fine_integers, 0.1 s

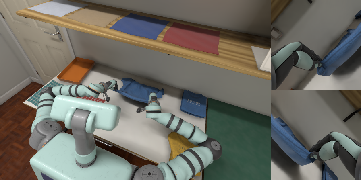R 562 -110 961, 45 9 -89, 87 18 46, 0, tips 10 33 104, 18 41 105, 3 43 106. L 561 141 959, 44 -9 -89, -87 18 -45, 0, tips 11 -34 104, 18 -42 106, 4 -39 105. Base. Camera 7 -189 1641, 64 22 -74, 38 -92 5
56216,-10951,96082,17628,21675,5243,0,974,3259,10412,1841,4068,10503,276,4279,10611,56099,14127,95925,-17632,21715,-5175,0,1130,-3388,10434,1831,-4229,10558,362,-3934,10518,0,0,0

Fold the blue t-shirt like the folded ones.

53994,-10936,94058,18033,22173,4502,0,1882,7044,7999,1457,1485,8808,411,2828,9627,53996,14079,93919,-17994,22150,-4476,0,1868,-7207,7886,1417,-1428,8825,458,-2595,9647,-2,-11,-2
